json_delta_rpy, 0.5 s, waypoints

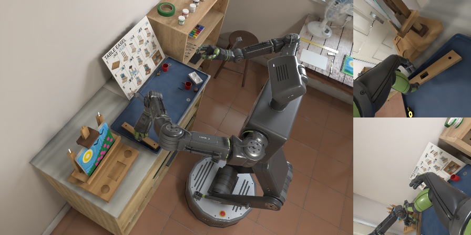R 444 -230 290, 26 94 23, 97 -25 -6, 51, tips 15 14 124, 23 79 125, 6 79 125, -10 40 66, -21 39 60. L 531 236 57, -13 2 -99, -10 -99 -1, 38, tips 15 -20 125, 24 -74 126, 6 -73 125, -10 -40 66, -21 -39 59. Base. Camera 162 795 1276, 18 -51 -84, -88 -47 10

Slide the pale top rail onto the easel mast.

{"right": {"position": {"x": 0.5, "y": -0.1, "z": -0.2}, "thumb": {"thumb_x": 0.1, "thumb_y": 0.1, "thumb_z": 0.0}, "index": {"index_x": -0.1, "index_y": -0.2, "index_z": 0.0}, "ring": {"ring_x": -0.1, "ring_y": 0.1, "ring_z": 0.0}, "little": {"little_x": 0.3, "little_y": -0.1, "little_z": 0.1}}, "left": {"position": {"x": 11.3, "y": -1.4, "z": -35.8}, "rotation": {"roll": 0.1, "pitch": 0.1, "yaw": 0.0}, "thumb": {"thumb_x": 0.3, "thumb_y": 0.0, "thumb_z": -0.7}, "index": {"index_x": 0.0, "index_y": 0.4, "index_z": -0.7}, "middle": {"middle_x": 0.0, "middle_y": -0.1, "middle_z": -0.7}, "ring": {"ring_x": 0.0, "ring_y": 0.0, "ring_z": 0.2}, "little": {"little_x": 0.3, "little_y": 0.0, "little_z": 0.0}}, "base": {"forward": -0.1, "left": -0.1, "turn_left": 0.0}}
